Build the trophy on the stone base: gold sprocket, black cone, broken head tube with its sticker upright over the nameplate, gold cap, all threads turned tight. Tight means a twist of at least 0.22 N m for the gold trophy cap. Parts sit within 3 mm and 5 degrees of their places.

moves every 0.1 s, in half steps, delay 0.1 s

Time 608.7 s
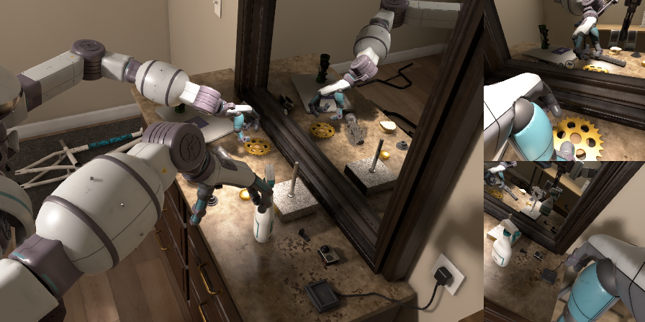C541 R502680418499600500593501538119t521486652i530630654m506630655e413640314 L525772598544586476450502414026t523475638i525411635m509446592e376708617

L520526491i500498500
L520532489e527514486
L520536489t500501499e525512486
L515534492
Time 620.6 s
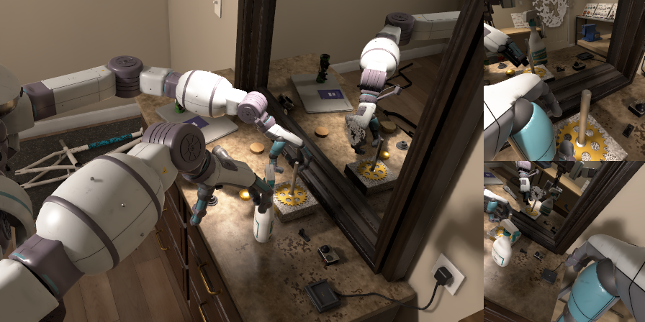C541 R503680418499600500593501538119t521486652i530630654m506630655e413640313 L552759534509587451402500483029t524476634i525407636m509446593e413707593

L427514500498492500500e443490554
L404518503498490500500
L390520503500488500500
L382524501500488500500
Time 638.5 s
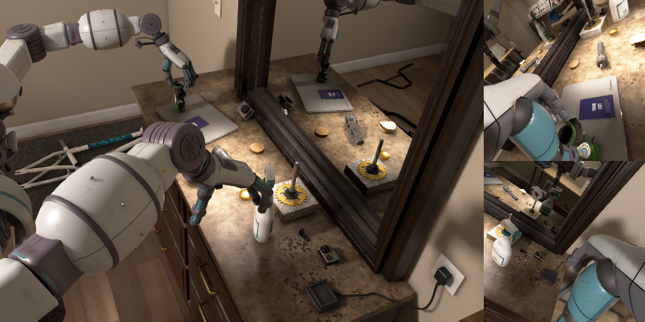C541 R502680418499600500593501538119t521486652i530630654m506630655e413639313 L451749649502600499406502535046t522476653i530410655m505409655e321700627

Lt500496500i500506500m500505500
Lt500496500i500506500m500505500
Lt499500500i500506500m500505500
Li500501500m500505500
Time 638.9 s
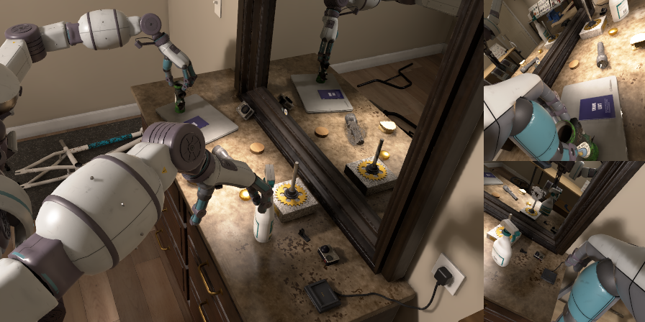C541 R502680418499600500593501538119t521486652i530630654m506630655e413639313 L450749649502600499406502535037t522474654i530417655m505416655e321700627

Lt500495499i500504499m500501500
Lt501487498i500507498m500501499
Lt501484497i499509497m500502498
Lm501504498
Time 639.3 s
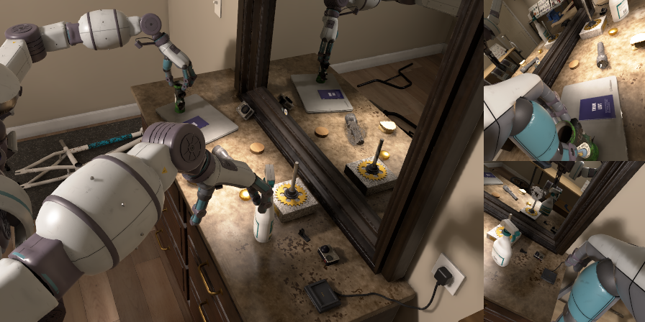C541 R502680418499600500593501538119t521486652i530630654m506630655e413639313 L451749649502600499406502535035t521473653i530418655m505416654e321700627

Li499510498
L500496500t502485497
L500492500
L500488500i500511497m500505499
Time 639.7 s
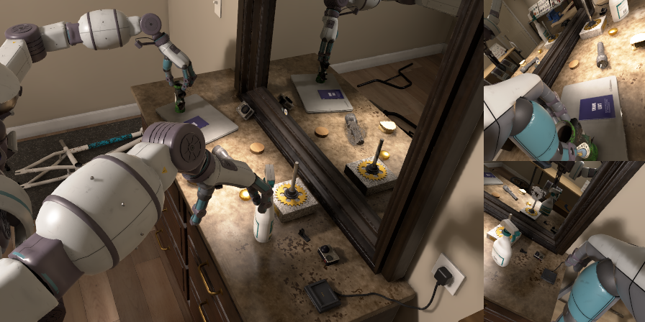C541 R502680418499600500593501538119t521486652i530630654m506630655e413639313 L450748649502600499406502535035t521472653i530417655m506416654e321700627

L500484500t501484497
L500478498
L500474498t502483497i499512497
L500472500t502481496i499513496m500506498
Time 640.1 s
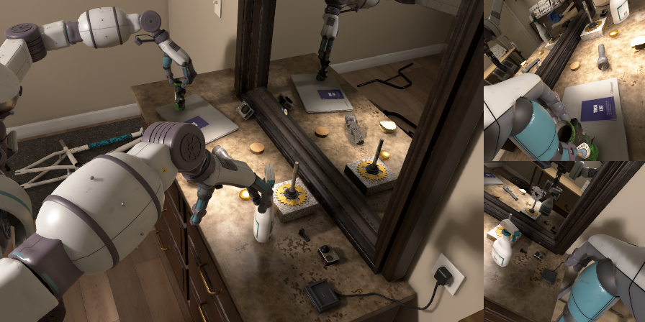C541 R502680418499600500593501538119t521486652i530630654m506630655e413639313 L451745649502600499406502535035t521472653i530418655m506416655e321699627

L500476500
L500484500
hold
hold
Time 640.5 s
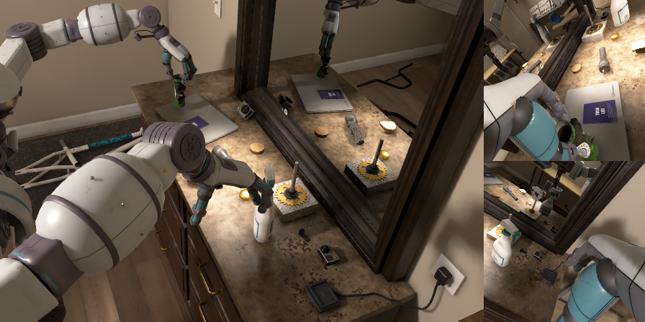C541 R502680418499600500593501538119t521486652i530630654m506630655e413639313 L451741649502600499406502535035t521472653i530418655m505417654e321699627

hold
L508492491500496500500
L515484480500494500500e504490501
L530472462500488500500e512484502
L542462450502482500500
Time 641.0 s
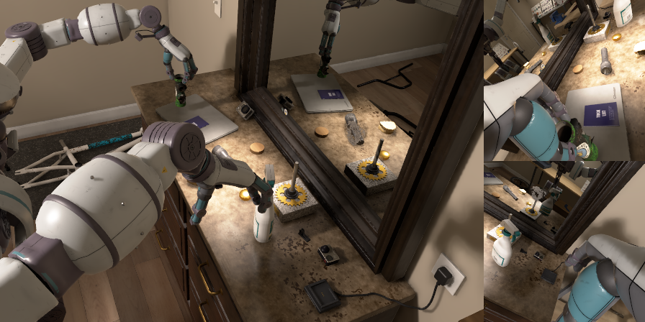C541 R502680418499600500593501538119t521486652i530630654m506630655e413640314 L453740647502600499405502532034t521472653i530418655m505417654e322697627

L555454432502478498500
L563450421500474498500
L568456416500472500500
L570458414500472500500
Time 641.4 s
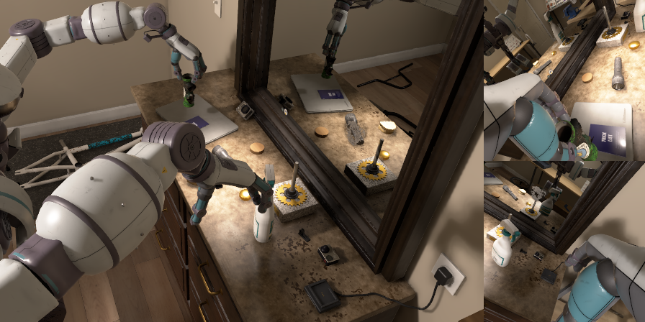C541 R502680418499600500593501538119t521486652i530630654m506630655e413640314 L465731633502600500401502515034t521472653i530418655m505417654e330695628

L573462412500470498500e563480496
L573464412500470498500e564478494
L571464412500470498500e577474490
L571468412502470500500e583480487
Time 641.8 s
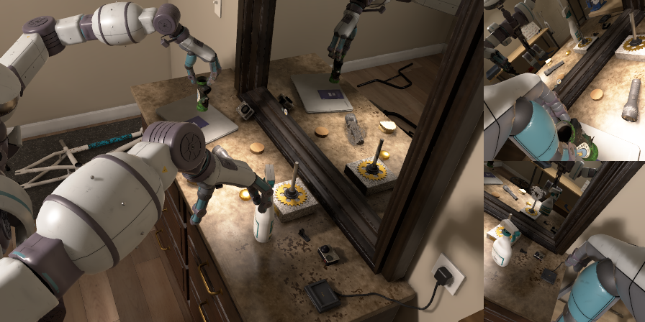C541 R502680418499600500593501538119t521486652i530630654m506630655e413640314 L480723615502600500400502494034t521472653i530418655m505417654e344691626

L573464412502470498500e590476482
L573470410500470498500e595478477
L573466410500470498500e600470469
L573468410502472500500e605470462
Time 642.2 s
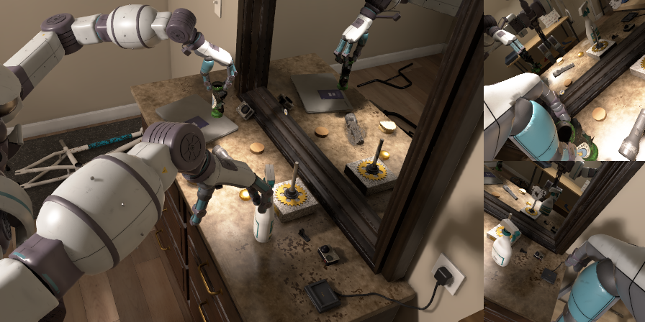C541 R502680418499600500593501538119t521486652i530630654m506630655e413640314 L495717597502600500404502472034t521472653i530418655m505417654e364686622

L573468410502472498500e604464456
L573470410502470498500
L573472412502470500500
L573472410502470500500e610468431
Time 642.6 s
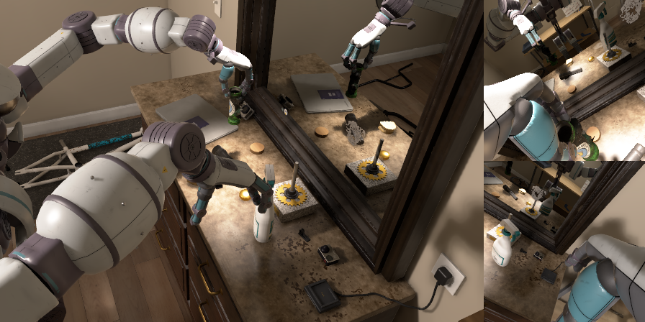C541 R502680418499600500593501538119t521486652i530630654m506630655e413640314 L511711579502600501412502453034t521472653i530418655m505417654e386679612

L573472410500470498500e603464425
L573472410502470498500e600464417
L573474410502470500500e602466405
L573472410502470498500e599466398
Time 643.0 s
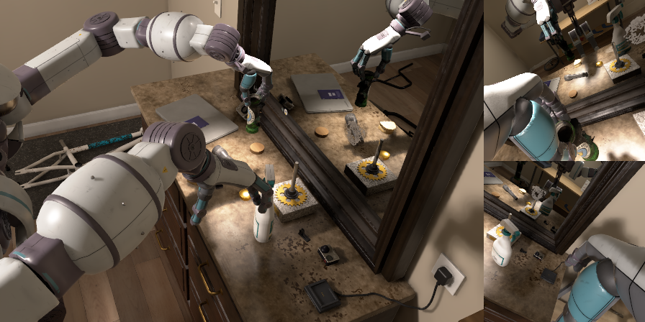C541 R502680418499600500593501538119t521486652i530630654m506630655e413639314 L526706561501600501424502435034t521472653i530418655m505417654e408672595

L575474411502470498500e595470390
L573480410502470498500e592480381
L575478409502470498500e586480368
L571492410502470498500t503480496e579488363
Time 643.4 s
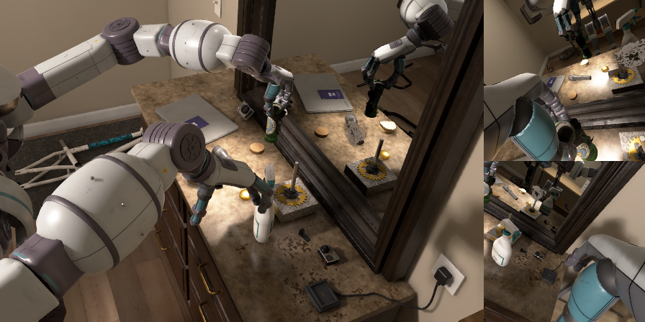C541 R503679418499600500593501538119t521486652i530630654m506630655e413639314 L542701543501600502440502420034t521472653i530418655m505417654e427667570

L565500421502472498500e568496367
L557504434500478498500e553498381
L540506454500484498500
L525508472502490498500
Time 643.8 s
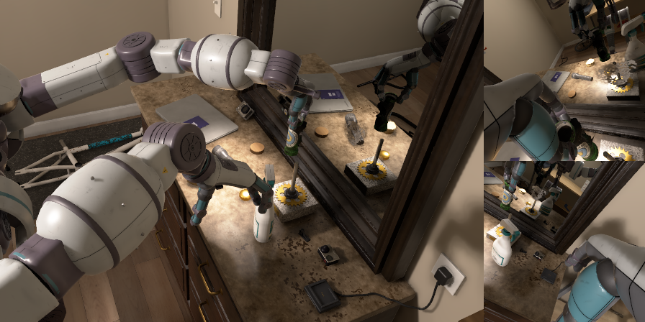C541 R503680418499600500593501538119t521486652i530630654m506630655e413639314 L555701527500600502456502410034t522472653i530418655m505417654e439666546

L510504489
hold
hold
hold
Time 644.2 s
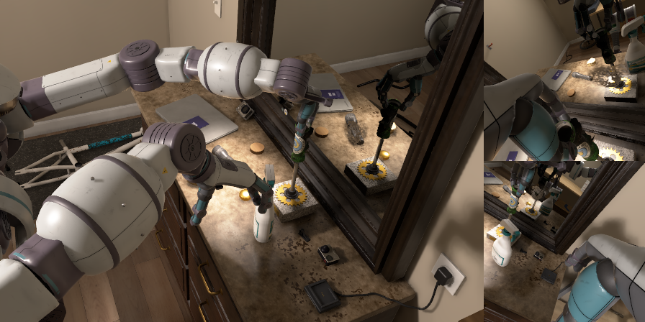C541 R502680418499600500593501538119t521486652i530630654m506630655e413640314 L557702525501600503459503409034t522472653i530418655m505417654e440667542

L500502500
L500506498498502500500
L499512496
L498516498498504498500
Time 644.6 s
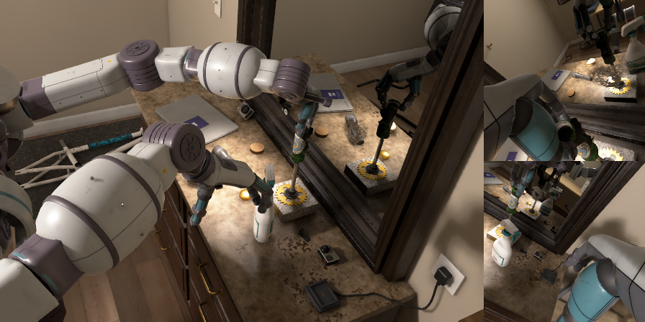C541 R502680418499600500593501538119t521486652i530630654m506630655e413640313 L557703524501600502458503409034t522472653i530418655m505417654e440668543

L498524498
L498530500
L500542500498500500500
L500556500e502524514
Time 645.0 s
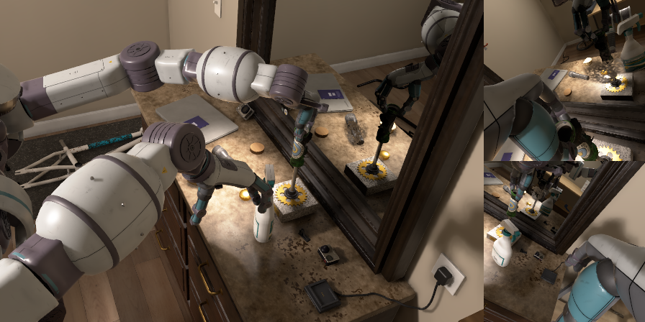C541 R502680418499600500593501538119t521486652i530630654m506630655e413640313 L557709524502600502457503410034t522472653i530418655m505417654e440672546

L500572500e501534516
L500582500e502538514
L500584500
L500576500
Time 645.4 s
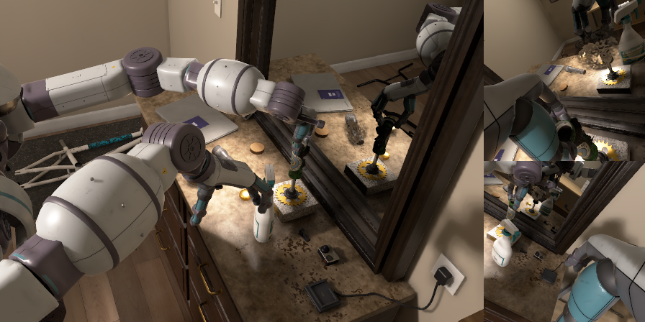C541 R502680418499600500593501538119t521486652i530630654m506630655e413640313 L557724524502600501457502410034t522472653i530418655m505417654e440679549

L500562500
L500536500
L500514500
hold
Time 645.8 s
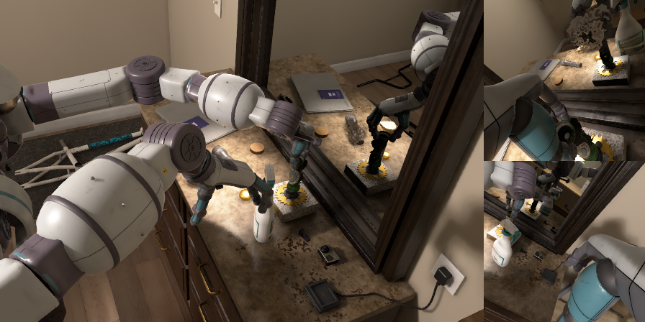C541 R503680418499600500593501538119t521486652i530630654m506630655e413640313 L557735524502600501457502410034t522472653i530418655m505417654e440685550

hold
hold
L500502500500502500500
L500504498502502502500
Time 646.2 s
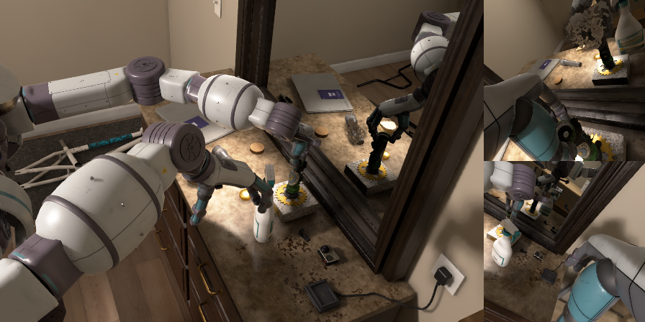C541 R502680418499600500593501538119t521486652i530630654m506630655e413640313 L557735524502600501457502410034t522472653i530418655m505417654e440685551

L500510498
L500514498t501481496i500513497
L500518500
L500516502
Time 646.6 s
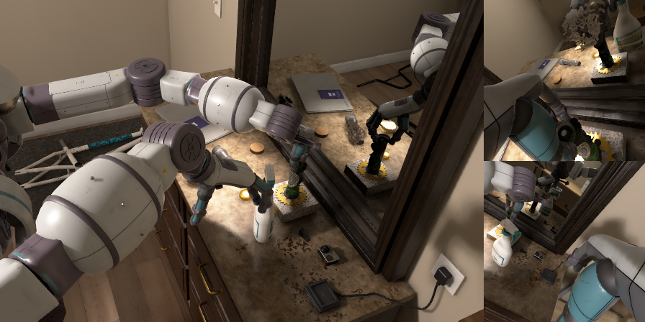C541 R502680418499600500593501538119t521486652i530630654m506630655e413640313 L557738524501600502456502410034t522472653i530418655m505417654e441687550

L500512502
L498508500
hold
hold
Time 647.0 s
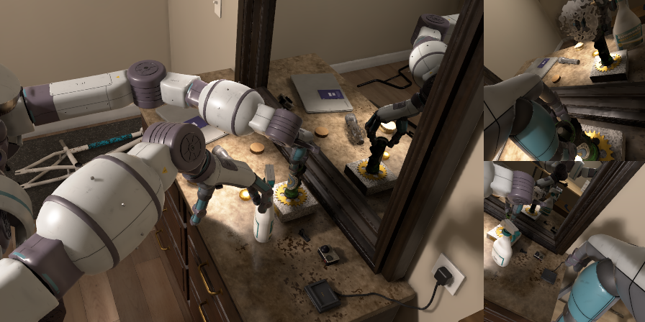C541 R502680418499600500593501538119t521486652i530630654m506630655e413640313 L557741524501600502456502410034t521472653i530418655m505417654e441688550

L500498500
hold
L500500500t501485497i499510497m500504498
L500498500t500495499i500503499m500501499
L500496500t500501500i500499500m500499500
hold
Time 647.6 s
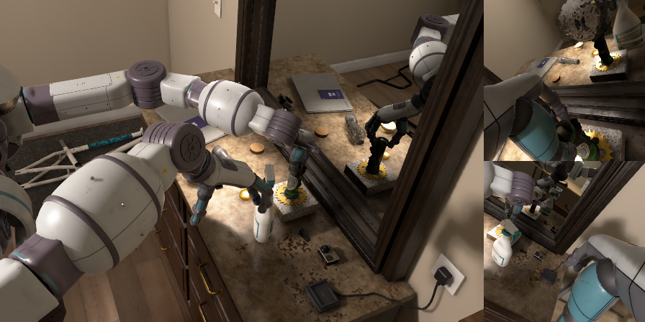C541 R502680418499600500593501538119t521486652i530630654m506630655e413640313 L557741524501600502456502410037t521473653i531417655m505416654e441688550

Lt500501500m500499500
Li500499500m500499500
L500498500t500502500i500497500m500497500e500490500
L500490500t500506500i500491500m500493500
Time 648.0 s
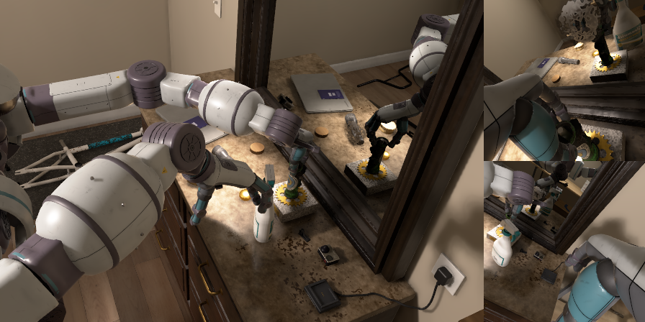C541 R502680418499600500593501538119t521486652i530630654m506630655e413640314 L557740524501600502456502410040t521475653i531415655m505414654e441687550

L498480500t500508500i500488499m501491500
L492466499500502502500t500509500i499489499m501490500
L484460501500504502500t500509500i499490500m500490500
L465458506500506500500t500510500i500490500m500489500
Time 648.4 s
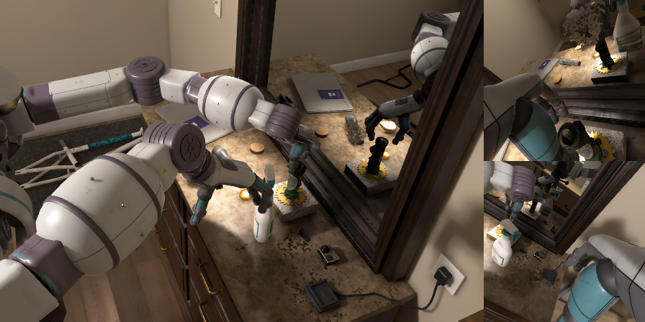C541 R502680418499600500593501538119t521486652i530630654m506630655e413640314 L555734524501600502455502411063t521485654i530401655m506402655e440684552

L444462511500510500500t501507500i500493500
L418478517500514500500t501503500e453482594
L404496519500518502500t500499500e443488602
L400520520499522504500t500499500
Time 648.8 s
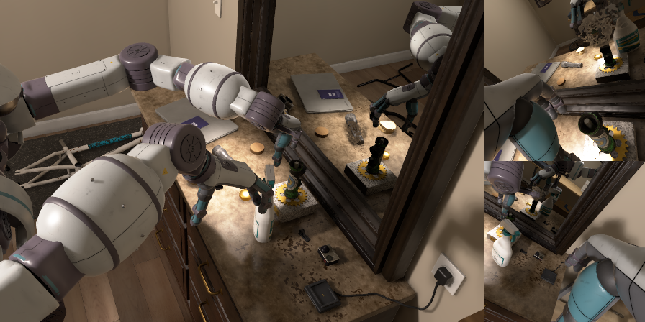C541 R502680418499600501593500538119t521486652i530630654m506630655e413640313 L540729526502600503447504416076t522491654i530394655m506394654e431680569

L408542518497522504500
L425568514497522504500
L444586511497522504500e456542562
L460604508499522504500e466546545
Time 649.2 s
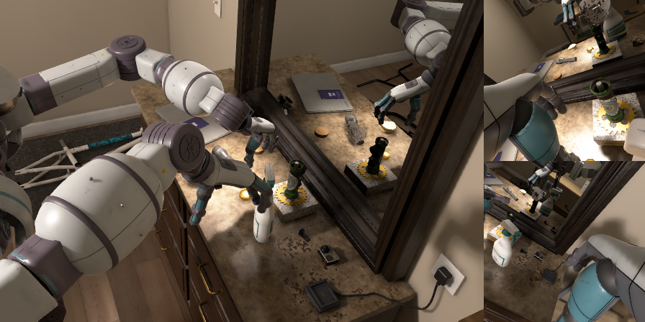C541 R502680418499600501593500538119t521486652i530630654m506630655e413640313 L524741529502600502434503425076t521490654i530394655m506394654e419687586

L473608506500520502500e472550536
L481602503498518502500e480552525
L489582502498514500500e483542520
L494558501498510500500e488530512
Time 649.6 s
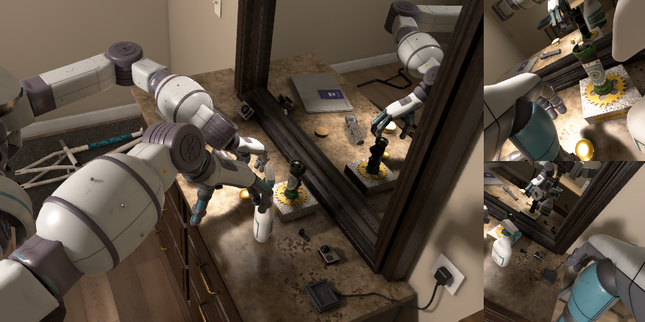C541 R502680418499600500593500538119t521486652i530630654m506630655e413640313 L520761530502600502425502434076t521490654i530394655m506394654e415696591

L494538501500508500500e493520507
L498516502500504500500e495508505
L498508500
hold
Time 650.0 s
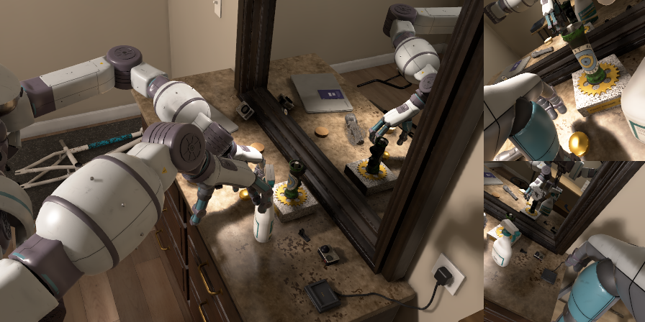C541 R502680418499600500593501538119t521486652i530630654m506630655e413640314 L519766530502600501422502437076t521490654i530394655m506394654e414699592

hold
L500510500t500499500i500502500m500502500
L502522500t500496500i500505500m500505500
L502542500i500505500m500505500
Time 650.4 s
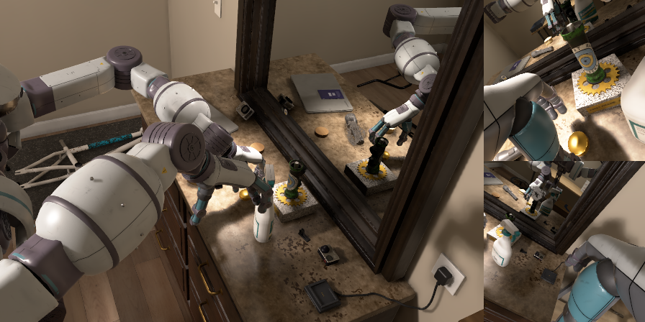C541 R502680418499600500593501538119t521486652i530630654m506630655e413640314 L519768530502600501422502437073t522489654i530396655m506396654e414700592

L502552500t500496500i500504500m500504500
L500558500t500496500e503524494
L502546500t500498500i500502500
L502532500t500493499i500506499m500503499
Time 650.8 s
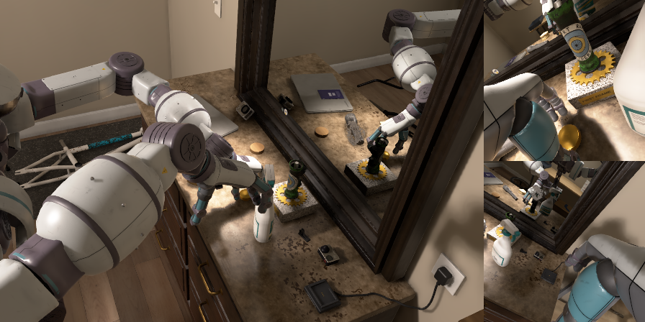C541 R502680418499600500593501538119t521486652i530630654m506630655e413640314 L520778530502600501422502437064t522485654i530400655m506400655e414705591

L498520500t500499500i500501500m500501500
L500506500i500498500
Lm500499500
Lm500499500
